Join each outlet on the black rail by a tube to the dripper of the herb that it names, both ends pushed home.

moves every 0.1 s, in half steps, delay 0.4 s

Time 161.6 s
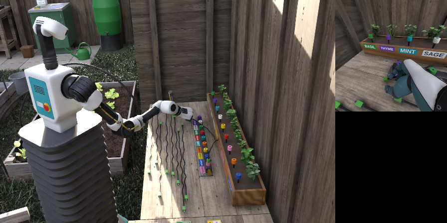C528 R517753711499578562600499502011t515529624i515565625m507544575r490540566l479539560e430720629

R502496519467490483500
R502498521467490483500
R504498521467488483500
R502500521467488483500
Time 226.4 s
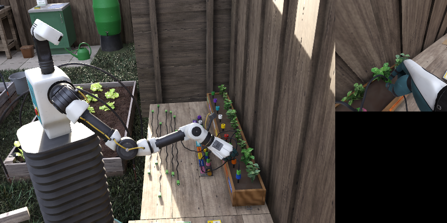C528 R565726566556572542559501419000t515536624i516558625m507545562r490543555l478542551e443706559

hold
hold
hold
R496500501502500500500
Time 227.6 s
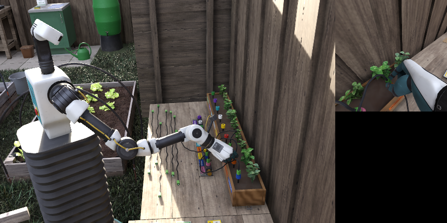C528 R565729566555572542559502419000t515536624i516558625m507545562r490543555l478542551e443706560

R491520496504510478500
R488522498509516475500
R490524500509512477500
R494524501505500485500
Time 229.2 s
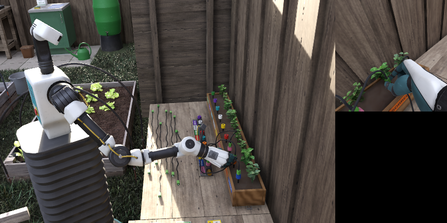C528 R564731565569555546560491420000t520537624i516558625m507545562r490543555l478542551e436712554

R498516500500498502500
R498518502500506502500
hold
R499518504500500502500
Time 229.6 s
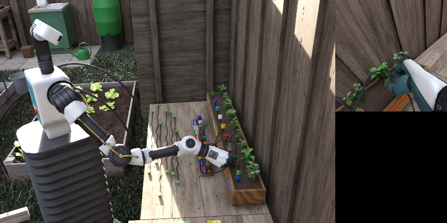C528 R564731565569555547560493420000t520537624i516558625m507545562r490543555l478542551e436712555

hold
hold
R500516502
hold
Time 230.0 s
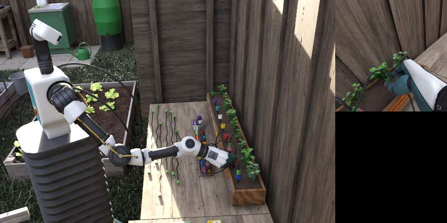C528 R564731565570554546558492419000t521537624i516558625m507545562r490543555l478542551e436712555

hold
R499510504
R499504504502500502500
R499500504502496500500
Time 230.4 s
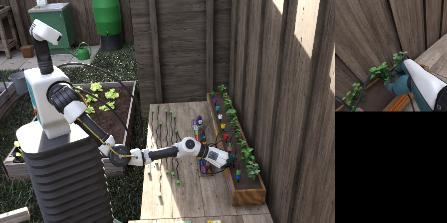C528 R564731565570554546559492420000t522537624i516558625m507545562r490543555l478542551e436712555

R500500502
R498502502502502500500
R497506504502508500500
R497510504500502500500
R498514502500494500500
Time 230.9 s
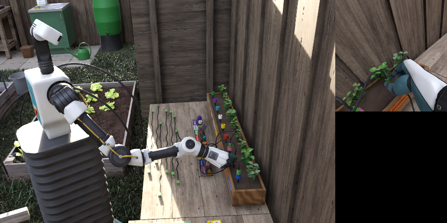C528 R564731565569554548560493420000t521537624i516558625m507545562r490543555l478542551e436712554

R498516500500498500500
R498518502500506502500
hold
R499516504499500504500
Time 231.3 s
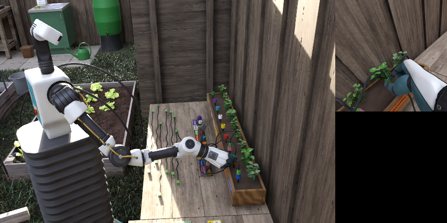C528 R564731565571553547559493420000t521537624i516558625m507545562r490543555l478542551e435712554

hold
hold
hold
R498508502t497523490i505475489m500500501r500500501l500500501
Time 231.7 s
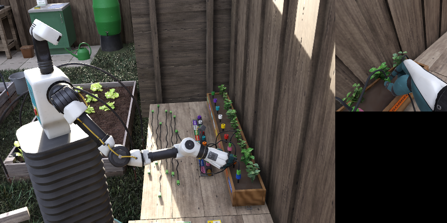C528 R564731565572552546558493419000t522537624i516558625m507545562r490543555l478542551e435712555

R496500501t495512496i502487495m499499505r500500503l500500503
R498498502500500502500t494498500i500500499m499499509r500498507l501498506
R498498502t494494501i499505500m500499509r500497508l501498505
R500494500502500502500t494493501r500498506
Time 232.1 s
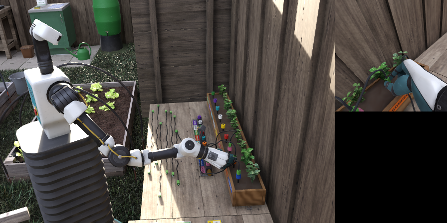C528 R564731565571553547559493419000t522537624i516558625m507545562r490543556l478542551e435712554

R500484500504500503500t496495500i500504500m500500503r500499503l500500502
R502472500505500503500t499498500i500501500r500500502
R502470500505500503500t500501500l500500502
R504472501505500503500t501501500m500500501
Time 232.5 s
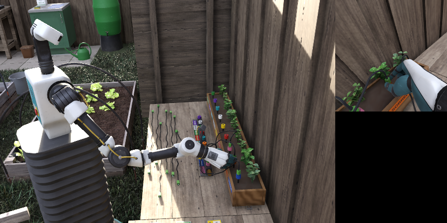C528 R563732565570553547559493419005t516532624i515561625m506544572r490540563l478540557e435713554

R502476500505498503500
R500484500t501501499l501499501
hold
hold
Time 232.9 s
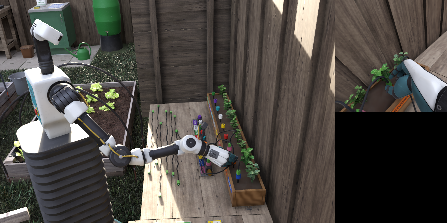C528 R564727564569553549559498419009t514529625i515563625m506544574r490540566l478540559e437711553

hold
R493496507t500503500i500495500
R492496511
R492496509t500503501i501495500
Rt500503501i501495500
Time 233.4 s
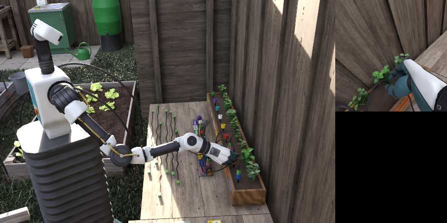C528 R565725564568553550559500420008t515530624i515563625m507543574r490540566l479539560e437710553

R496498501t500504500i501495500
Rt500506500i501495500
Rt500506500i501495500
R498500500t500505498i500494498
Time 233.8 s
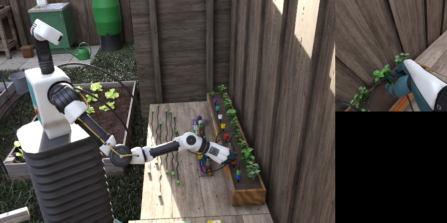C528 R564725566568553550559500420003t515533624i516558626m506544574r490540566l479539560e437711553

R498506500t501515495i502485495m500500497r500501498l500500498
R498512500t502522492i504478491r500500497l501500497
R498512500t501524491i504477490m500500497r500500497
Rm500500497r500500497l501501497
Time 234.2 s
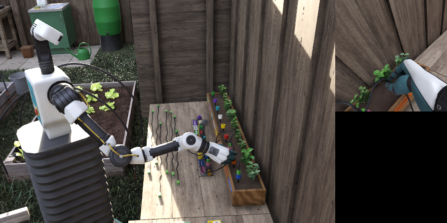C528 R564725566568553550560500420000t516536625i517555626m506544574r490540566l479539560e437711553

Rt501523491m500500497r500500497
Rm500500497r500500497l500500498
Rm500500497r500500497l500500498
R498514500
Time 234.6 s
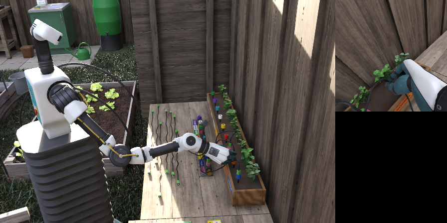C528 R564726566568552551560500420000t516537625i516553626m506544571r490540563l479539557e437711553

R498522498m500500497r500501497l500501498
R498532498
R498538498m500500497l500501498
R498540498499502504500
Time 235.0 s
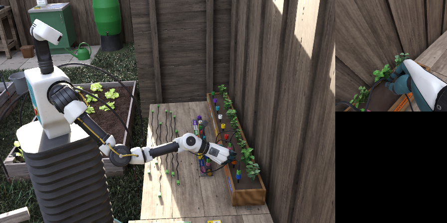C528 R564726566568552551560500420000t517537625i517553626m506544567r490540560l479540554e437711553

R498542500m500501498r500501499l500501499
R498544502
hold
Rr499501499
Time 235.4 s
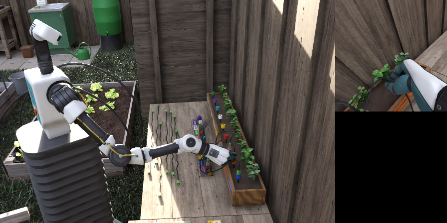C528 R564727565569551551560499420000t519537625i517553626m507544564r490541557l478541552e437711553

hold
hold
R500520502
R499506504
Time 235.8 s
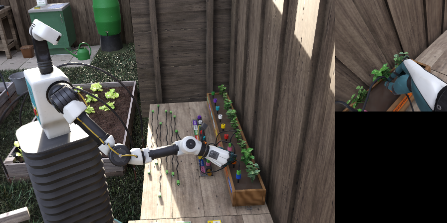C528 R564728565570551551560499420000t520537625i517553626m507545562r490542556l478542551e437711554

R501496504
R501488504
R499482506
R499478506
R499478506
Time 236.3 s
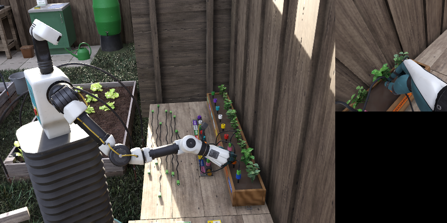C528 R564728565569552550559500419000t519537625i517553626m507545562r490542556l478542551e437711553

hold
Rr500501500
hold
hold
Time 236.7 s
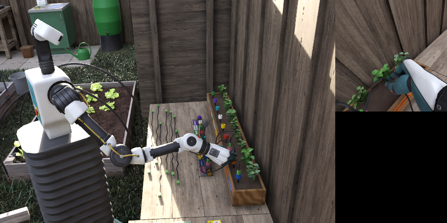C528 R565726565568554550559500419000t516538625i517552626m507545562r490542556l478542551e437711553

hold
hold
R496492499
R496494499t503517493i503483493m500500502r500500501l500500501
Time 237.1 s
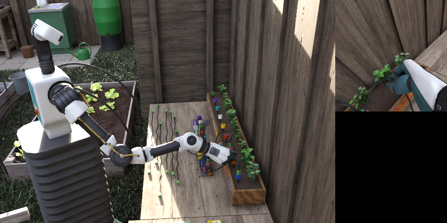C528 R565726566568553550559500419000t514538624i517551625m507545562r490543556l478542551e437711553

Rt502505497i501497497m500499506r500498504l501498503
R493490496t501493500i499509500m500498508r500497508l501498507
R476484487t501491500i498512499m500500506r500499505l501498507
R457482473t501490501i498512500m500500502r500500502
R435472458t500495500i499506500m500500502r500500502
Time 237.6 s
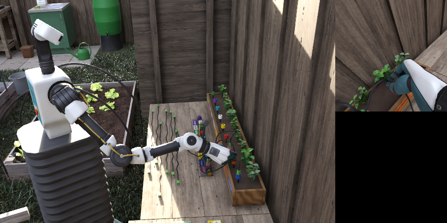C528 R565726566568553550559500419000t514538624i517553626m507544565r490542558l478541552e437711553

R424450454i500501500m500500502
R424430464497498505500r500500502
R431428480496494511500m500500502r500500502
R447460501491490523500
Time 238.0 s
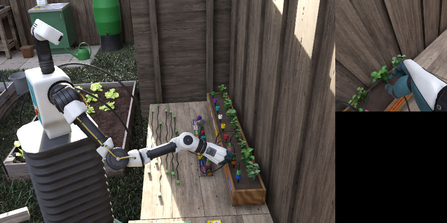C528 R556721559569553550559500419011t515528624i515566625m507543571r490541564l479539559e431711542

R460500514488486530500
R468522524487482534500
R468526526485478534500
R464522527485476532500
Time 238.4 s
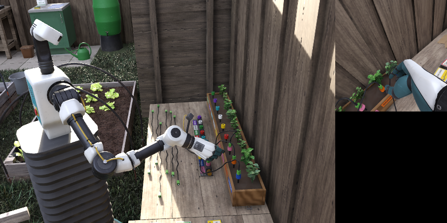C528 R544711555563559550561502421011t515528624i515565625m507543573r490540566l479539559e425697519

R459520528487474532500
R455518528488474530500
R457514528490474527500
R465510523492478521500
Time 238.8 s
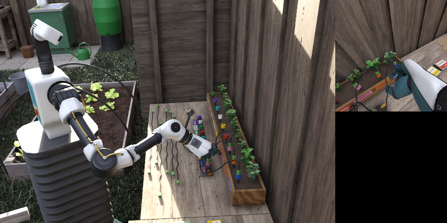C528 R536716560540576551571509430011t515528624i515565625m507543574r490540566l479539559e427694518

R474506519495482515500
hold
R493498503
hold
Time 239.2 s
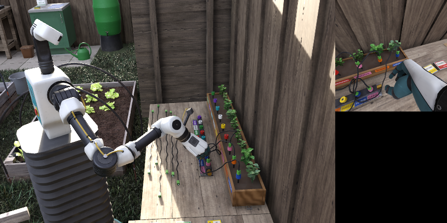C528 R527720565517585550579518442011t515528624i515565625m507543574r490540566l479539559e428693518

hold
hold
hold
R499498504
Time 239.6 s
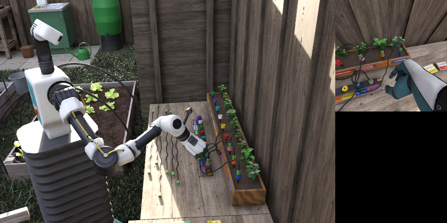C528 R525721566512586550581521445011t515528624i515565625m507543574r490540566l479539559e428692518

R501500504
hold
hold
R500496502
hold
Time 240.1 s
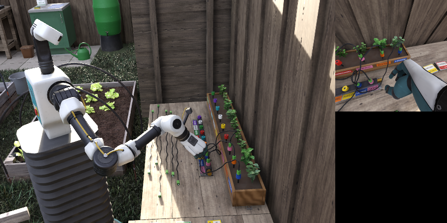C528 R525721566512586550581521445011t515528624i515565625m507543574r490540566l479539559e429693518

hold
B501502499
B503506497
B507513495
B512520492
B516528489
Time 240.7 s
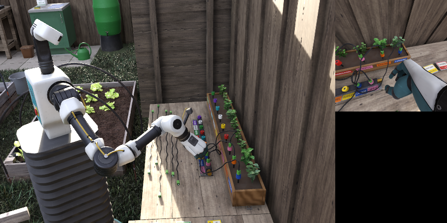C528 R526722566512586550581521445011t515528624i515565625m507543574r490540566l479539559e429693519

B519534486
B523540483
B526545481
B528549479
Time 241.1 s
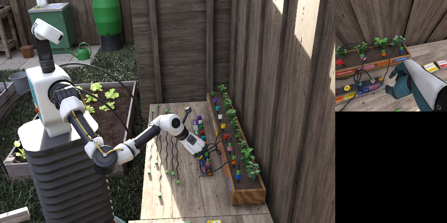C528 R524721571513586550580521443011t515528624i515565625m507543574r490540566l479539559e426694526

B531554477
B534557476
B535559475
B536562474
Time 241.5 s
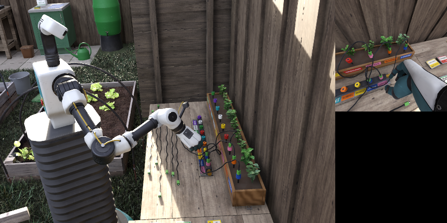C528 R522721584515586549577521439011t515528624i515565625m507543574r490540566l479539559e422694544

B537563473
B537563473
B537563473
B536562474
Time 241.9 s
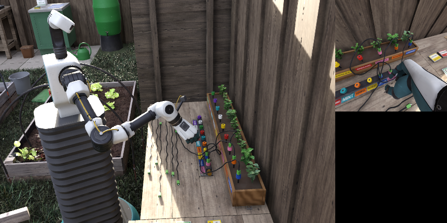C528 R520721601519586547572521434011t515528624i515565625m507543574r490540566l479539559e417693569

B534559475
B533557476
B531553478
B529550479
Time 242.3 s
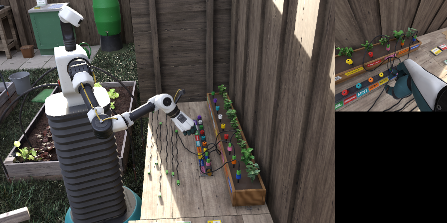C528 R519721619523586546566521428011t515528624i515565625m507543574r490540566l479539559e414693595

B525544482
B522538484
B519533486
B516527488
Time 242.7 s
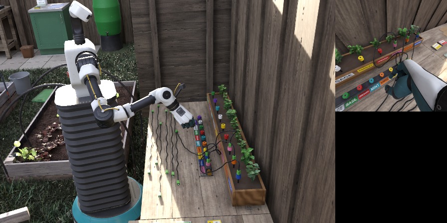C528 R519721635526586544561521424011t515528624i515565625m507543574r490540566l479539559e412693618

B511520491
B507513495
hold
hold
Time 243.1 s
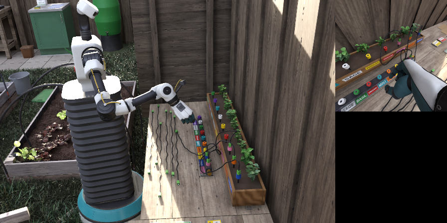C528 R520722645527586543558521421011t515528624i515565625m507543574r490540566l479539559e413693632

hold
hold
hold
hold
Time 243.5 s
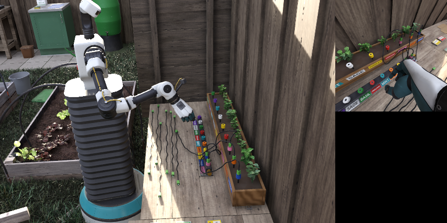C528 R521722647528586543557521421011t515528624i515565625m507543574r490540566l479539559e413693635

hold
hold
hold
R495504505500494502500
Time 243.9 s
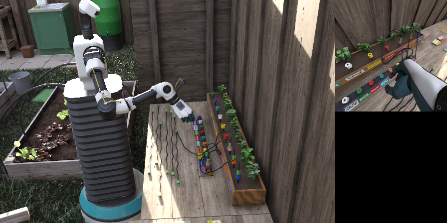C528 R520721647528586543557521421011t515528624i515565625m507543574r490540566l479539559e413693635

R491510512501486504500
R488520520503474507500
R483526525502468509500
R480530527505464507500
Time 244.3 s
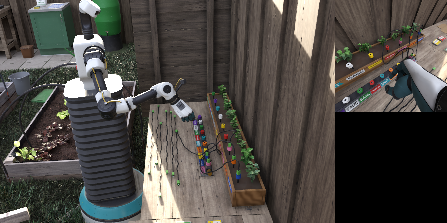C528 R520722647527586543558521421011t515528624i515565625m507543574r490540566l479539559e413693635

R480530527505462507500
R481530523505462505500
R481528525507462504500
R479526522508464500500
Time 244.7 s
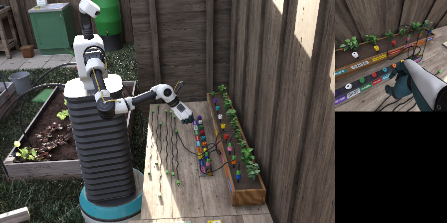C528 R516727652513586549572526436011t515528624i515565625m507543574r490540566l479539559e411692634

R479524522509464498500
R479522522509464496500
R479520522510464492500
R481516521511464488500
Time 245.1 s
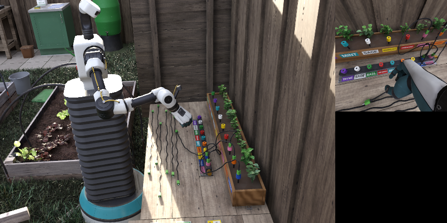C528 R512734656497584554586530458011t515528624i515565625m507543574r490540566l479539559e410690633

R482514519511466486500
R482512519511468484500
R484510517510470480500
R487506516511472476500
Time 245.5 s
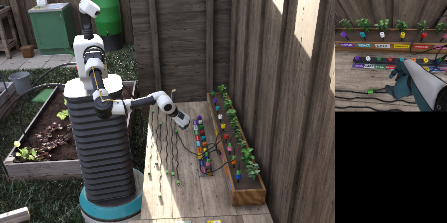C528 R508738661487580558595527483011t515528624i515565625m507543574r490540566l479539559e409689632

R489510514509476475500
R492528517507480477500
R494548521506486479500
R493554523505492487500
